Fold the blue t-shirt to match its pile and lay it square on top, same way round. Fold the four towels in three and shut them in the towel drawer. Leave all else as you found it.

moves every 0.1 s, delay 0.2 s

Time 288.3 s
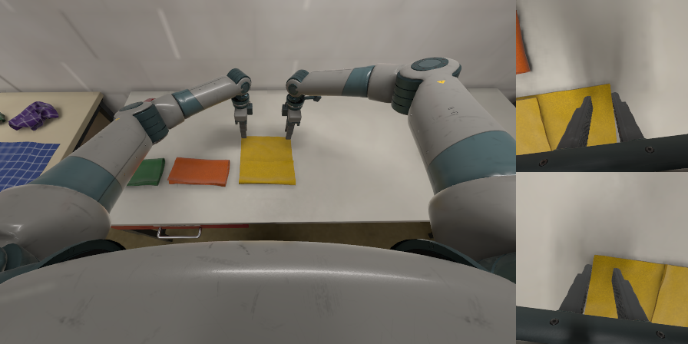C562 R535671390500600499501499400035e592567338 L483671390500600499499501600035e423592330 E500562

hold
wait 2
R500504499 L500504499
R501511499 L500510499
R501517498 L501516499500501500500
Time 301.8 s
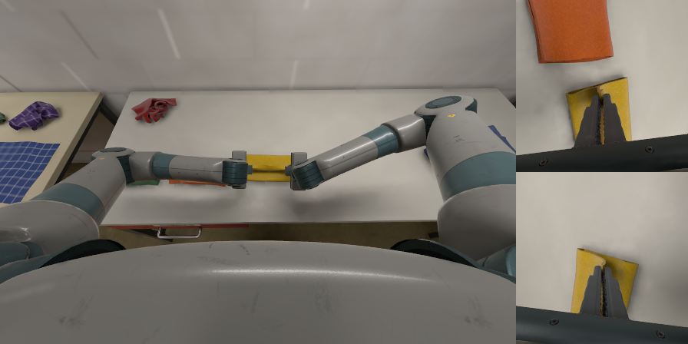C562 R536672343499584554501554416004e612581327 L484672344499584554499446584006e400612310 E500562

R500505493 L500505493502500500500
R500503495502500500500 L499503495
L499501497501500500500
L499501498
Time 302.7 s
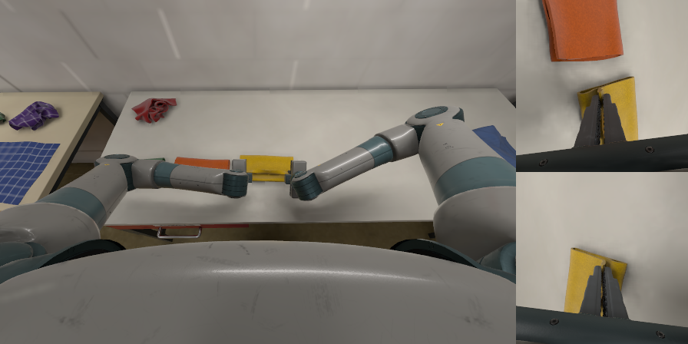C562 R536675340500582557501557418004e610587325 L484675341499582557499443582006e400616306 E500562

hold
hold
hold
hold
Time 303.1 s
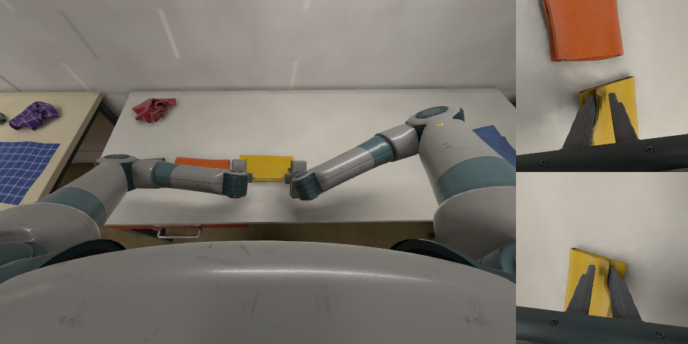C562 R536675340500582557501557418024e610587325 L484675341499582557499443582024e400616306 E500562

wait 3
R500499498 L500498498
R500497496 L500497496
R500495493 L500495493
R499493490 L500493490
R499490489 L500490489
R499487490 L500487489
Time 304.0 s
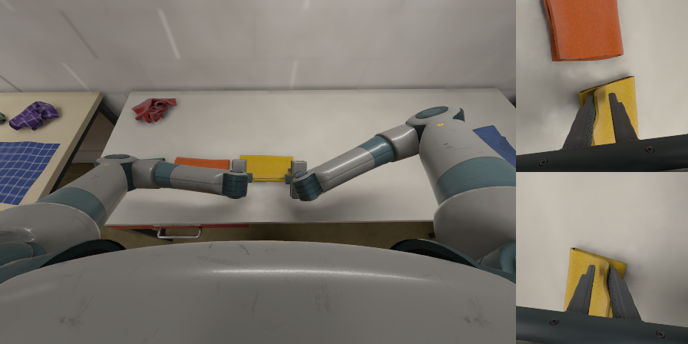C562 R536674339500582557501557418024e610587325 L484674340499582557499443582024e400616306 E500562

R500483491e499492504 L499483491
R500480492 L500480492
R501477495499500500500 L498478497499499500500
R503474500497500501500 L496479503498497498500e496488509
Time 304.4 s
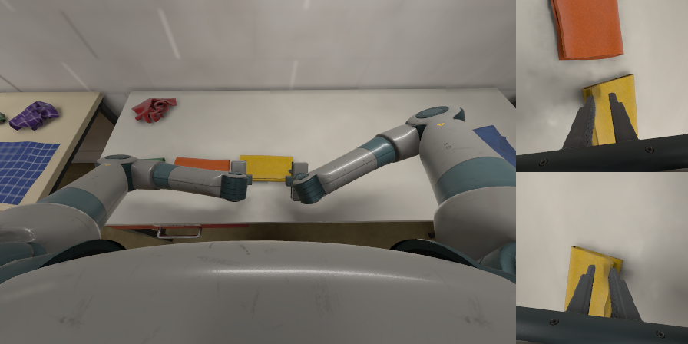C562 R536670336500582557501557418024e610587325 L484671336500582557499443582024e401616306 E500562

R506468505494500502503 L491478512495494496503e489483509
R508460510490499503500 L487474520493492493500
R510455513487499503500 L485470525490490491500
R511453515486499504500 L483469528489488490500
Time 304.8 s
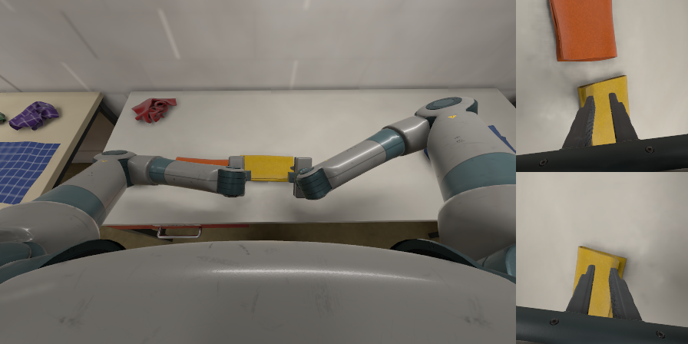C562 R537662336499584555500555416027e613580326 L483664337500583555496445583027e400613309 E500562

R512456515485499504500 L482471529489487490500
R512461515485499505500e529447485 L481475530489487490500
R512470516485499505504e525454485 L481480531489487490503
R513480517485499505500e521466485 L480487533488487490500
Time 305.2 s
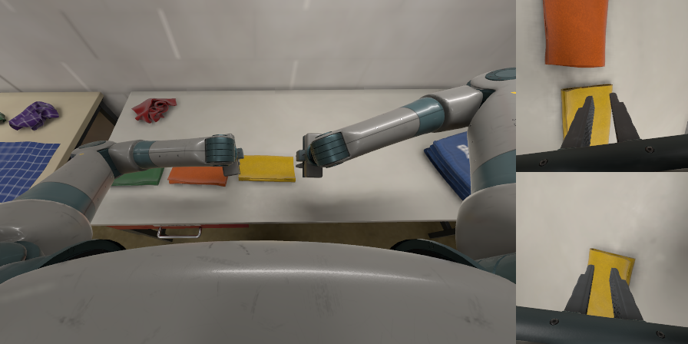C562 R541647340495591541500541409027e624561324 L478654346502589545479457588027e392606310 E500562

R514488519485499505500 L478492536488488490504
R516494521485499505500 L475496540489488490500
R517497522486499505503 L474498541490488490500
R517498521487499504500 L475499540491488491500
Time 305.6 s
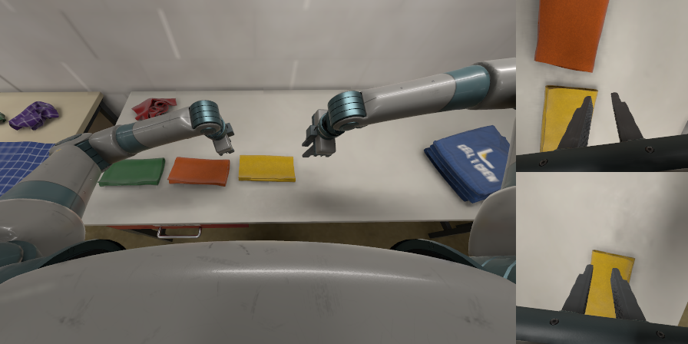C562 R545639347490597524499524403031e632548319 L471649357507594533462472588032e386599310 E500562

R514498519488499503500 L479498535492490492503
R512499515490499503500 L482498529493492493500
R509499511493499502500 L486498521495494495500
R506499507496500502500 L490499515497496496500
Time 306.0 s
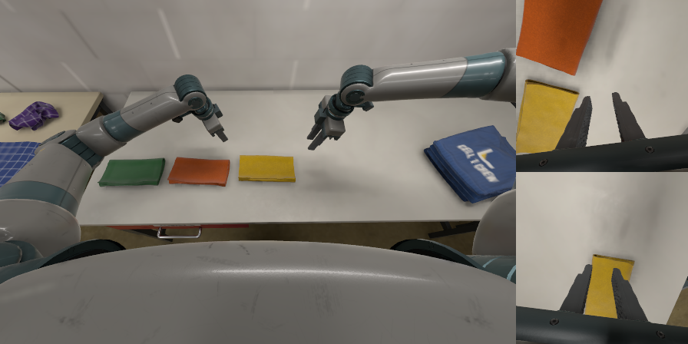C562 R551639355485599506500506400034e634545317 L462649372515596522447489584035e382596310 E500562

R503499503498500501500 L494499508498497498500
R502499501
hold
hold
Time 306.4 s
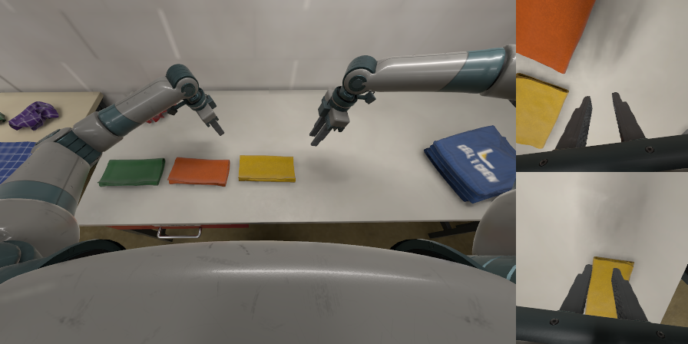C562 R553639357483598501500501400034e635546316 L458649377518597519443495582035e382595310 E500562

hold
B500501500
B501506500
B502516500
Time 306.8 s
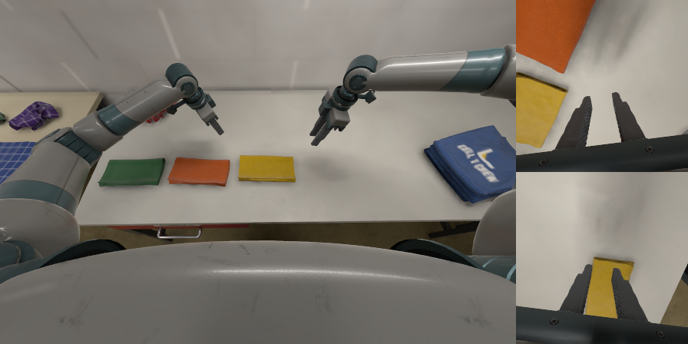C562 R553639358483598501500501400034e635546316 L458649377518597518442495581035e382595310 E500562

B503528499
B504539499
B505549499
B505557499
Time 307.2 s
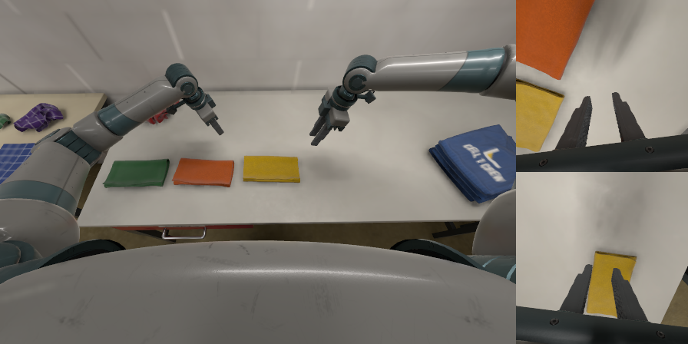C562 R552639358482598501500501400034e634546317 L457649377517597518442495581035e382595310 E500562

B506562499
R500499498 B506564499
B507565498
B506565498
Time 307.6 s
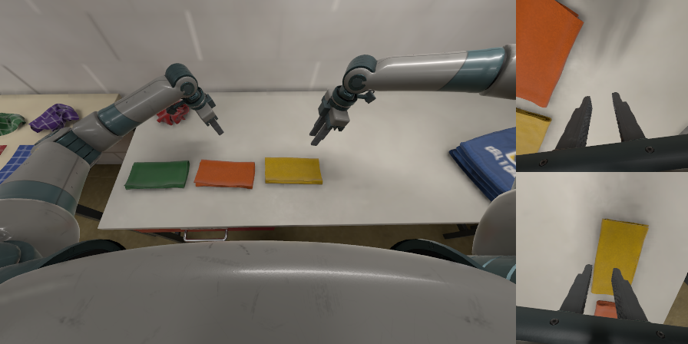C562 R553639358483598501500501400034e638546316 L458649377518597518442495581035e385595310 E500562

B506562499
B506556499
B505548499
B504539499
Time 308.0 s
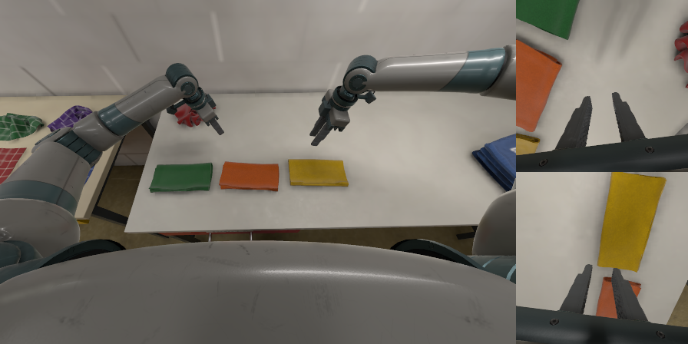C562 R553639358483599501500501400034e638546316 L458649377518597518442495581035e386595310 E500562

B503529500
B502517500
hold
hold
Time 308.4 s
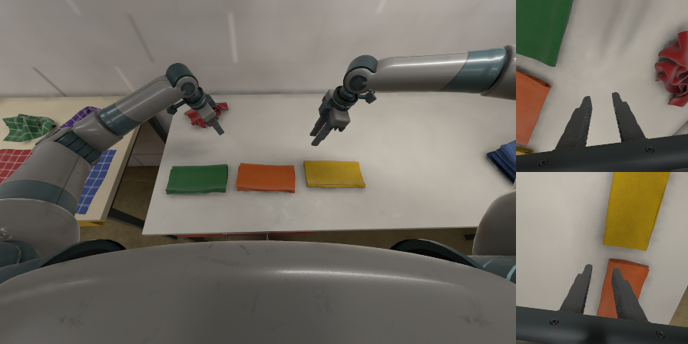C562 R554639357483599501500501400034e637546316 L459649377518597518442496581035e384595310 E500562

B500500500
B504500500
B513499500
B524497500
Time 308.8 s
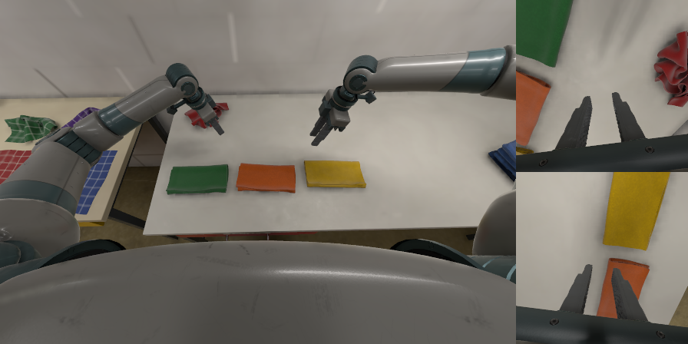C562 R553639358482598501500501400034e634546316 L458649377518597518442495581035e381595310 E500562

B534495500
B541494501
B545493501
B546493500
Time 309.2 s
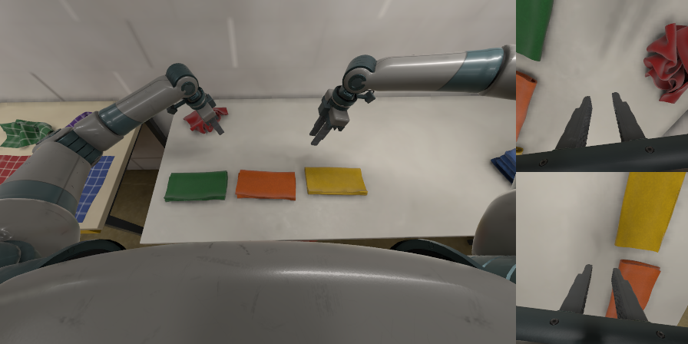C562 R553639359483599501500501400034e635546316 L458649378518597518442495581035e382595309 E500562

B542493500
B535495500
B527496500
B516498500
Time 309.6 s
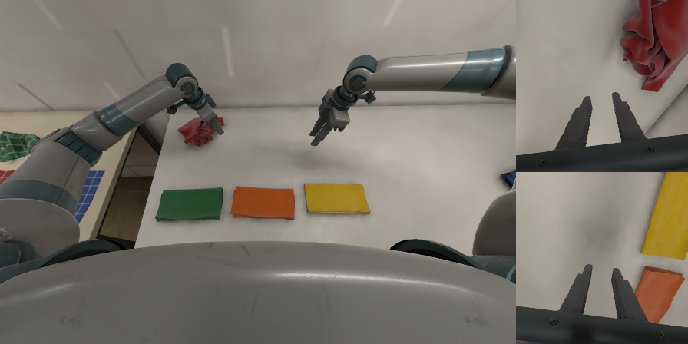C562 R553639357483598500500500400034e634546313 L458649377518597518442496581035e381595307 E500562

hold
hold
hold
hold
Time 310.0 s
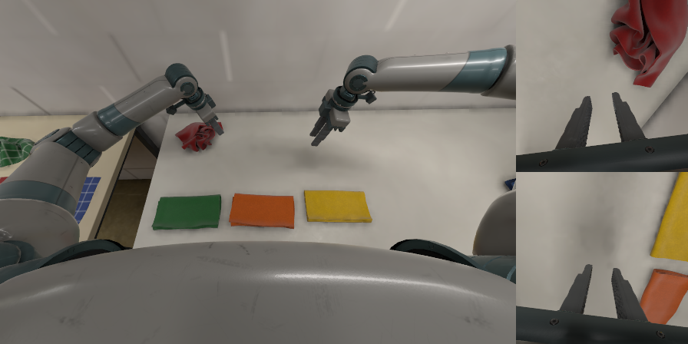C563 R553639357483598500500500400034e635546315 L458649376518597518442495581035e381595309 E500562

hold
hold
hold
hold
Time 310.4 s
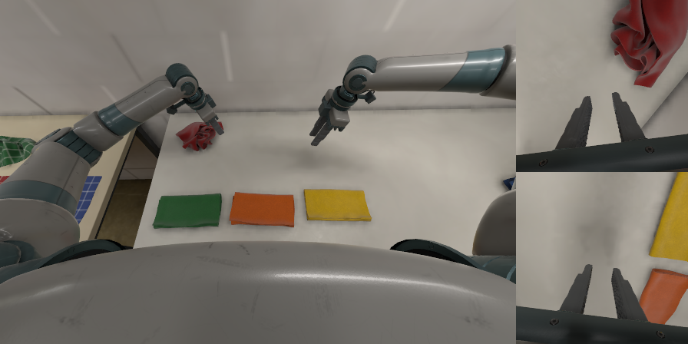C562 R553639358483598501500501400034e635546316 L458649377518597518442495581035e382595310 E500562

hold
hold
hold
L500499500500499500500
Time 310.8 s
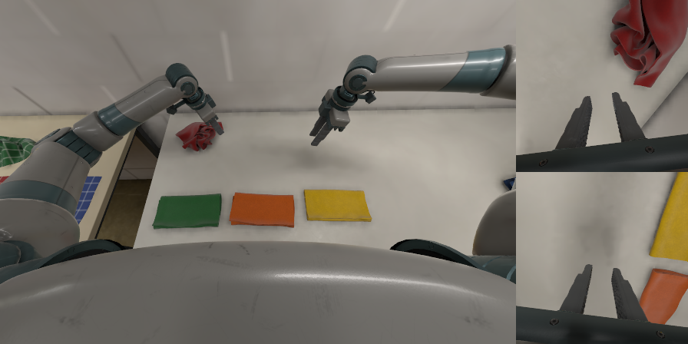C562 R553639358483598501500501400034e635546317 L458649377518597518442495581035e382595310 E500562

L500499500500498500500
L500499500500495500500
L500499500499493500500
L501499501498490499500
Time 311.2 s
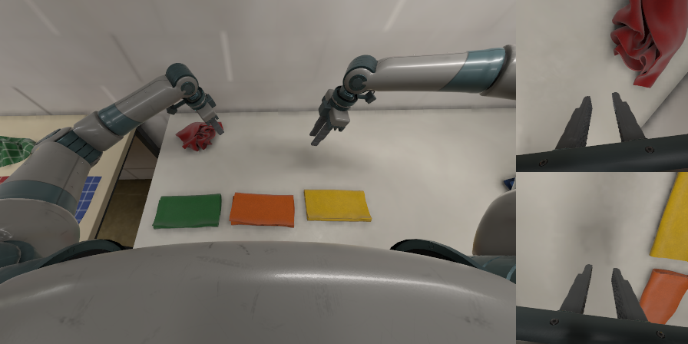C562 R553639358483598501500501400034e635546316 L458649377518597519441495580035e382595310 E500562

L501499503498488499500
L501500504498485499500
L501500505498482499500
L501500505497479499500
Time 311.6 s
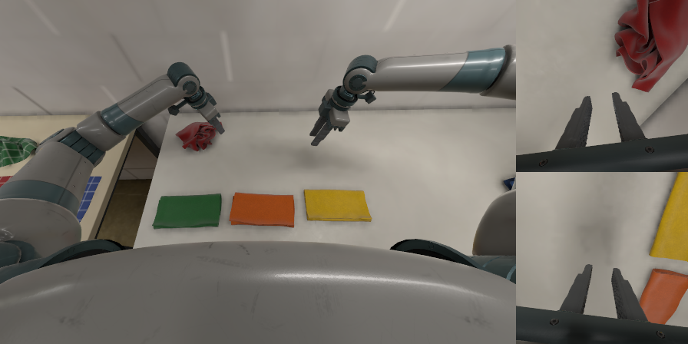C562 R553639358483598501500501400034e635546316 L458649378516597519432497573035e383596311 E500562

L501499506497478499500
L500500506497478499500
L500500506497478499500
L500501506497477499500
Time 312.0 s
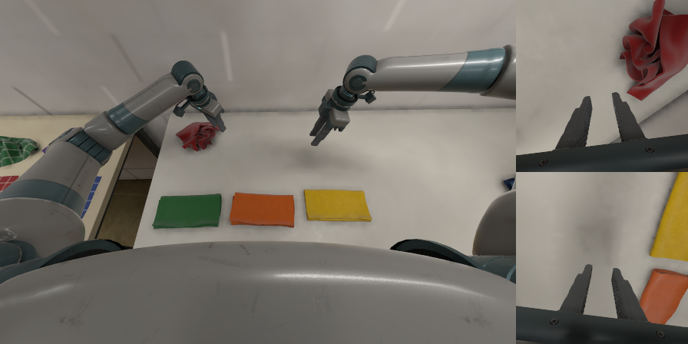C562 R553639358483598501500501400034e635546316 L459649381513597519416501555035e386597312 E500562

L501501506497477499500
L501501506497477499500
L500501506497478499500
L500502506497478499500
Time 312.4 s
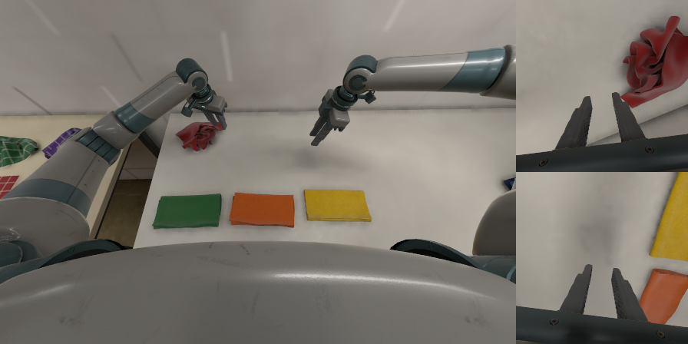C562 R553639358483598501500501400034e635546316 L459650383509598518404504527035e392599314 E500562

L500502507497478499500
L500502507497477499500
L500502507497477499500
L500502506497477499500
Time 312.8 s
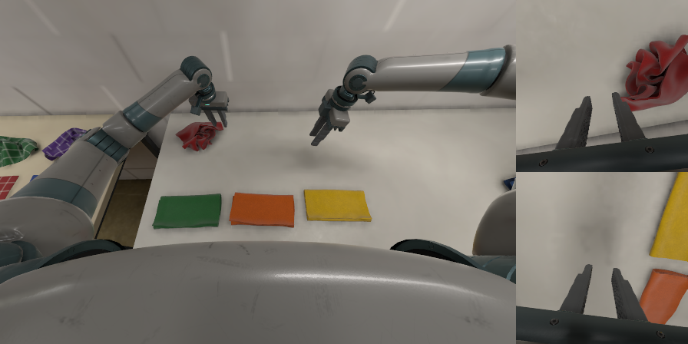C562 R553639358483598501500501400034e635546316 L459650386506598516400506504035e395601315 E500562

L500502507498478499500
L500502507498478499500
L500502507497478499500
L500502507497477499500
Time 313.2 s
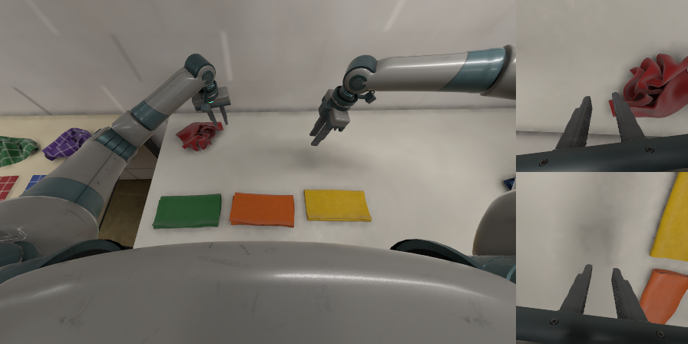C562 R553639358483598501500501400034e635546316 L459652388504599514403507478035e400602317 E500562

L500502507497477499500e515499507
L499502506497477499500
L499502507497478499500
L499503507497478499500
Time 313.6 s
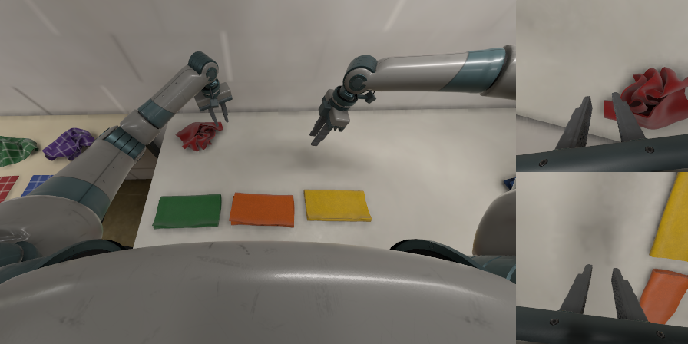C562 R553639358483598501500501400034e635546316 L459653391501599511412506452035e404603319 E500562

L500503507498478499500
L500504507498477499500
L499504507498477500500
L498505507499477500500
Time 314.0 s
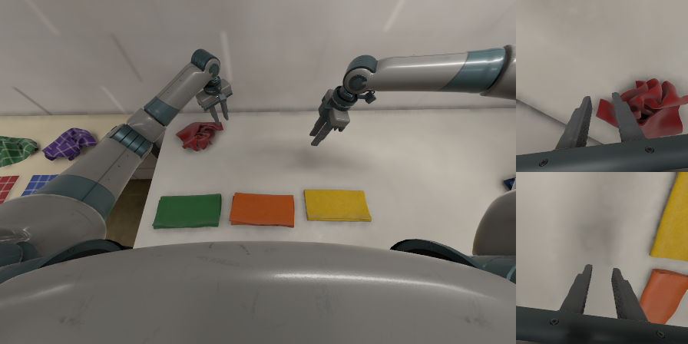C562 R553639357483598501500501400034e635546316 L459654394500600507428505431035e409603321 E500562

L498505507499478499500
L497506507499478499500
L497507508499477499497
L496508508499477499500
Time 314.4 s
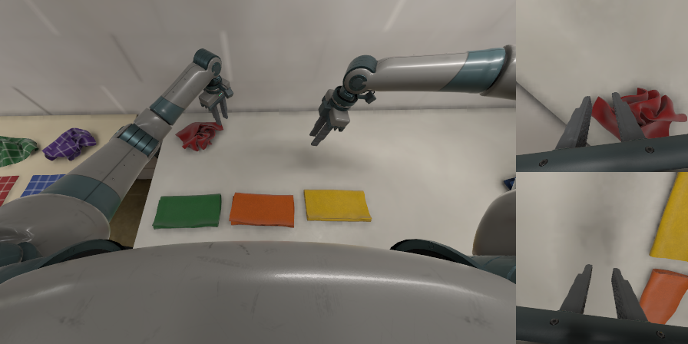C562 R553639357483598501500501400034e634546316 L458656396499600505449504414035e413604322 E500562

L495508508499477499500
L495509508499478500500
L494509508499478500500
L495509508500479500500
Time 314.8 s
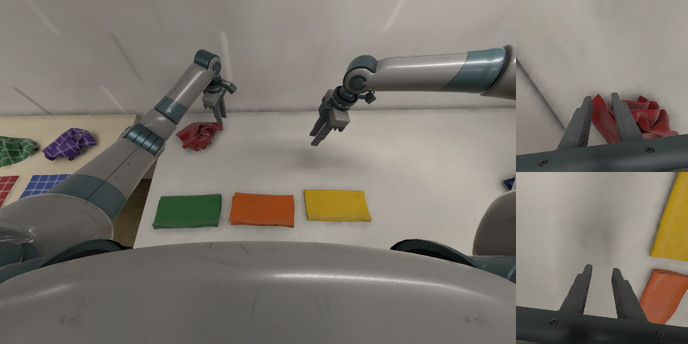C562 R553639357483598501500501400034e635546316 L457659399500600503474503404032e418605322 E500562

L495508507500480499500e508496505
L495508506500482499500e508497504
L495507506499483499500e508494505
L495507505499485500500e510496504
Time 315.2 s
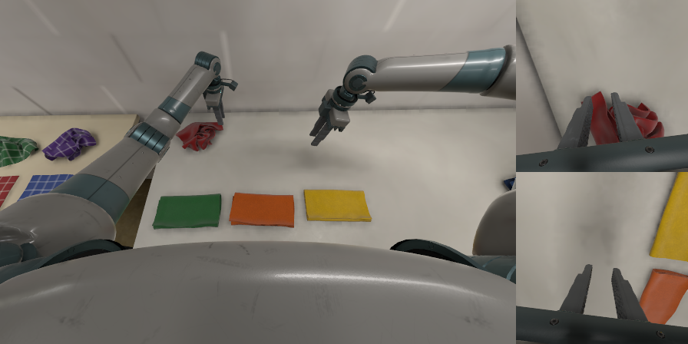C562 R553639357483598501500501400034e634546316 L456662402499600502498502400032e421604323 E500562

L496506505500487500500
L497505504500489500500
L497504503500490500500
L497502502500492500500
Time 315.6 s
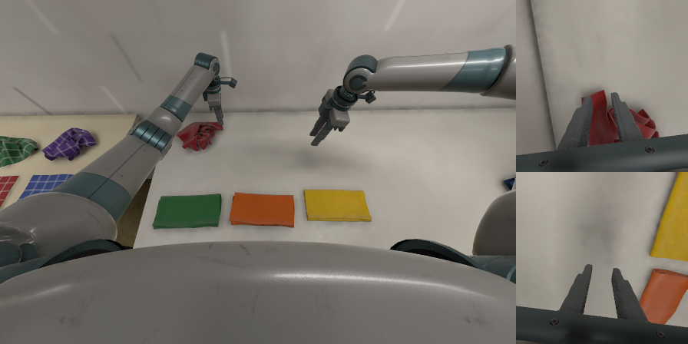C562 R553639357483598501500501400034e635546316 L454665405500600501516501401032e423603324 E500562

L497502501500493500500
hold
L498500500500497499500
hold
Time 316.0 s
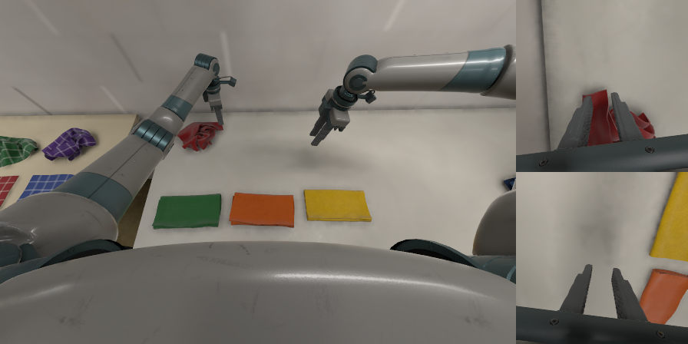C562 R553639357483598501500501400034e635546316 L453666406500600500525500403032e425603325 E500562

L499499499
hold
hold
L499505498
L498511498500500500497
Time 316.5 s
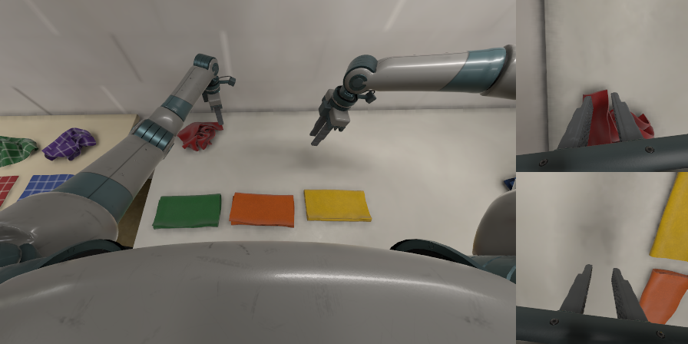C562 R553639357483598501500501400034e635546316 L453666406500600500527500404032e425603325 E500562

L497518498
L496522499
L496523498
L496522498501500501500
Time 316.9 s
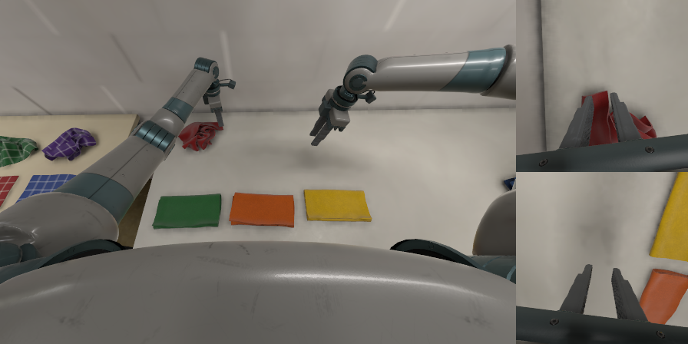C562 R553639357483598501500501400034e635546316 L453670406500600500527500404029e425604325 E500562

L497516498
L498511499
hold
hold
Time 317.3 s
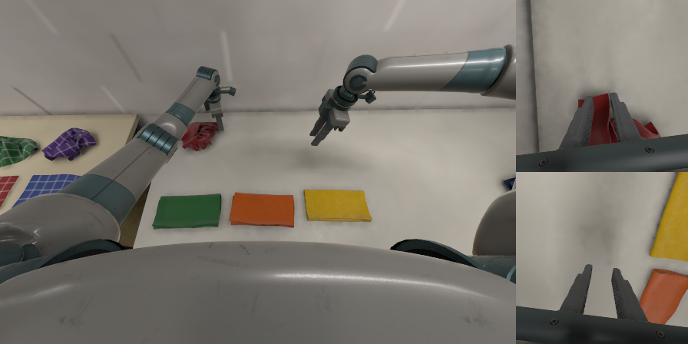C562 R553639357483598501500501400034e635546316 L452678406499600500527500404029e427606324 E500562

L499499499
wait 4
L499500498
L499501498
L499503498
L499503499
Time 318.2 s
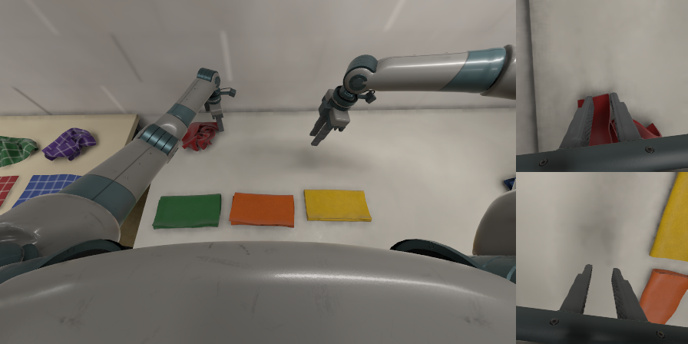C562 R553639357483598501500501400034e635546316 L452679406499600500527501404029e427606324 E500562

L500503499
L500503499
hold
L499501498
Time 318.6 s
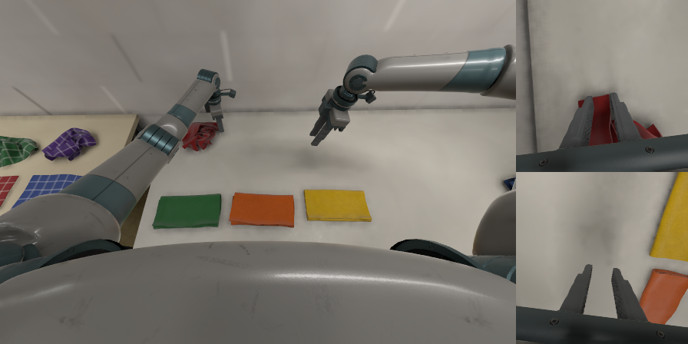C562 R553639357483598501500501400034e635546316 L452680406499600500527501404029e428606324 E500562

R499499499 L499501498
hold
L499502498
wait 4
L499502498499500499495
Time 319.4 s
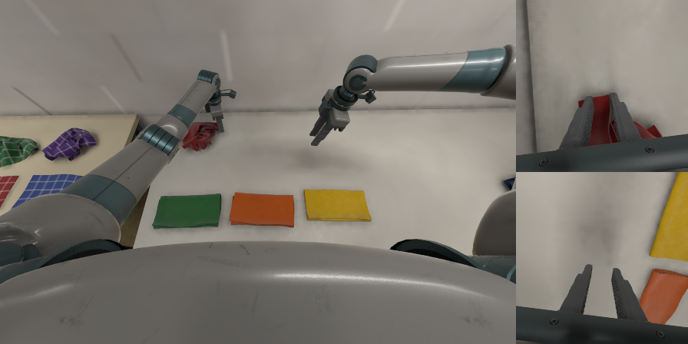C562 R553639358483598501500501400034e634546316 L452680406499600501527501404029e428606324 E500562

hold
hold
L500502498500500500500
L500502498500500500496
hold
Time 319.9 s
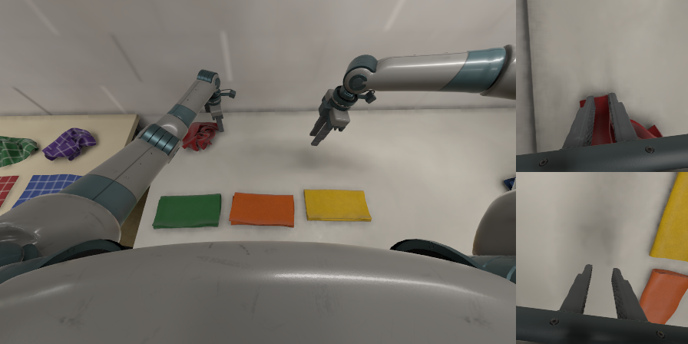C562 R553639358483598501500501400034e634546316 L451680406500600500527500404025e428606324 E500562

L500503497499500500496
hold
L500502497500500500495
L499502497500500499500
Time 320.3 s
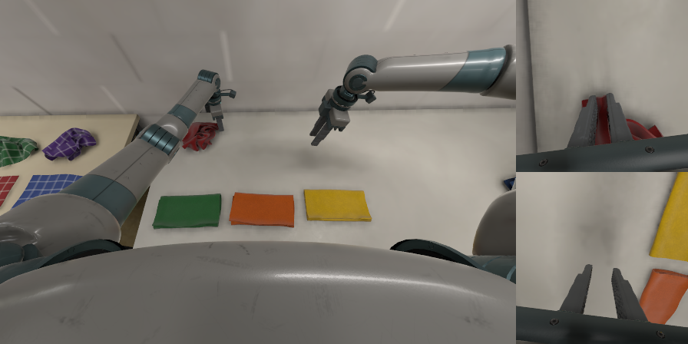C562 R553639358483598501500501400034e634546316 L452680406499600501527501404017e428606324 E500562

L499502497500500499495
hold
L499503497499500500495
hold
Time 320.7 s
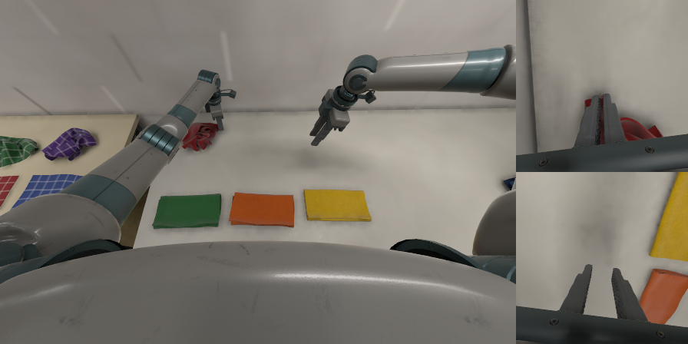C562 R553639358483598501500501400034e634546316 L452680406499600501527501404006e428606324 E500562

hold
L499502497
hold
hold
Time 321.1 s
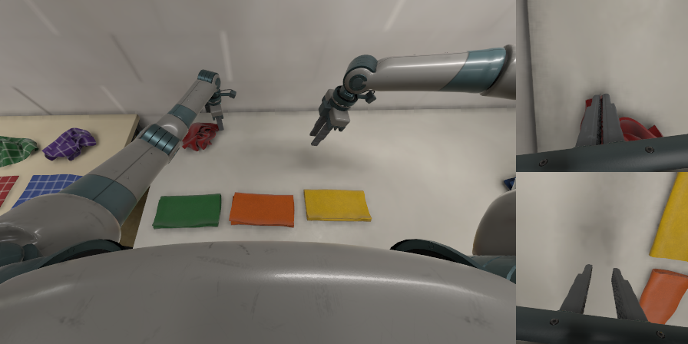C562 R553639358483598501500501400034e634546316 L452680406499600501527501404004e428606324 E500562

L499501497
L499499497
R499498499500500501500 L499495497
R500497499500500502503 L498490497500501499500
R500496498500500503500 L497484497
R500496498500500503500 L496479497500502499500
R500495497500500504500 L496475496499502500500
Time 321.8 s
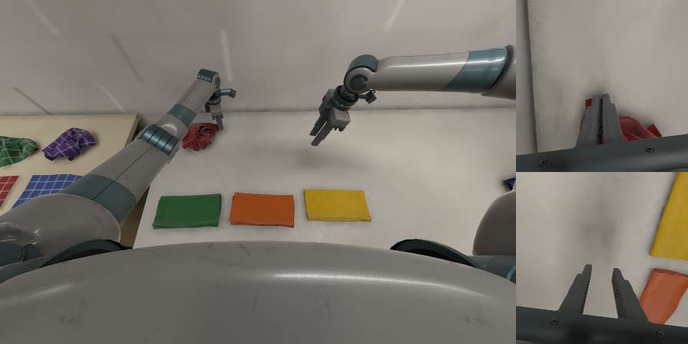C562 R553638357482598500500501400037e635546316 L452679406499600500527501404004e427606323 E500562

R500494498500500504500 L496471496499503500500
R501494498500500505500 L496466495499503500500
R500493498500500506503 L495462494500503499500
R500493498500500506500 L495458493500504499500
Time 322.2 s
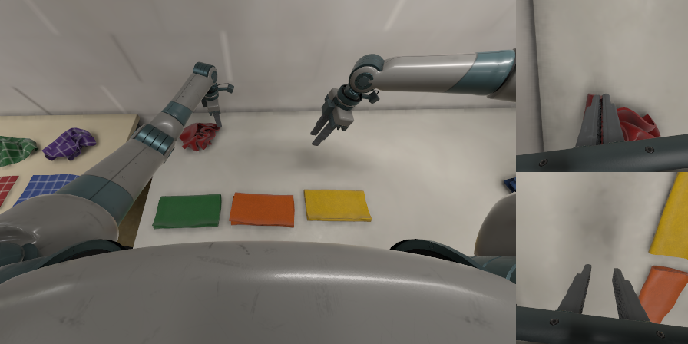C562 R553637357477597500500500400037e637546313 L451672405500600500524500403004e424606323 E500562

R500492498500500507500 L495456492499505499500
R500492498501500507500 L496454491499507500500e489484507
R500493498501500507500 L495454491499509500500
R500493497500500506500 L496454490499512500500e486481506
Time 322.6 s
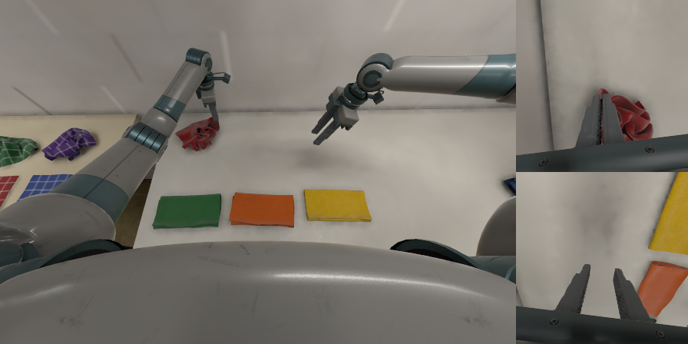C562 R554635357471596500500500400040e641547310 L449658403501600500520500402004e419604323 E500562

R500493497500500506500 L495454489499514500500e480475508
R500493498500500506500 L496454487499515500500e475469508
R500493498500500506500 L495454487500515500500e472464509
R499493497500500506500 L496454485499515499500e472461508
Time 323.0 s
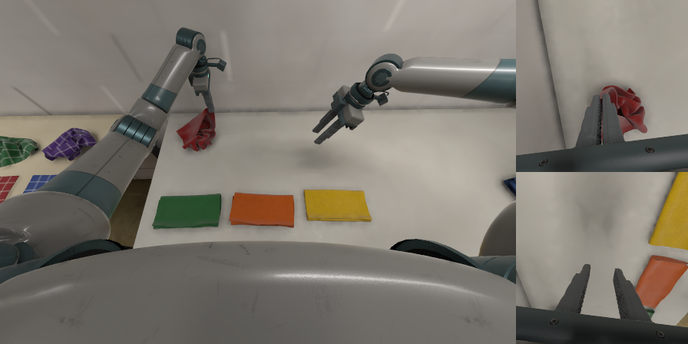C562 R554633356464593500500500400040e644548306 L448643400500600500508500400004e414598325 E500562

R499494497500500505503 L496455485499514499500e472460506
R499494497500500505500 L496455484499514499500e474458506
R499494497500500506500 L496455484499514499500e475456505
R499493497500500506500 L497455483499515499500e477454504
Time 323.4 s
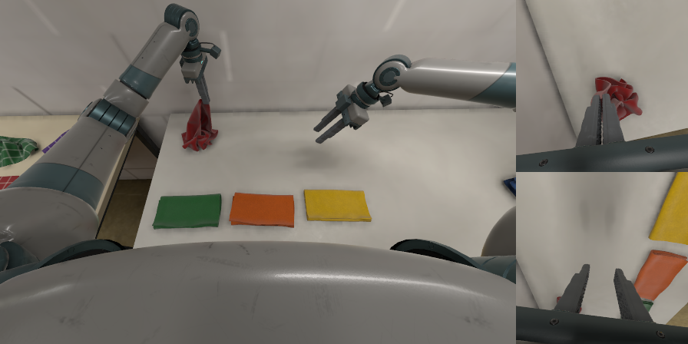C562 R554631356457590500500500400043e647549303 L447628396500600500491500400004e403586327 E500562

R500493497500500506500 L498456482499516499500e479453503
R500493498500499506500 L499459483500518499500e482455502
R499494498500500505500 L499463484500519500500e486460501
R499495498500500505500 L500467485500521500500e489465500
